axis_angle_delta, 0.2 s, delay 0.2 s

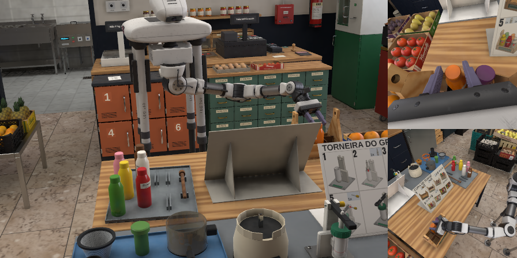R 703 560 156, 83 16 -54, 19 -98 0, 44. Base. Camera 2371 -331 776, -93 18 -33, 21 98 -4

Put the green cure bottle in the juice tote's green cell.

position: 1.0 -4.1 4.4; rotation: -0.48 0.78 -0.39 0.1; gripper: 4.8
base: 0.0 0.0 0.0
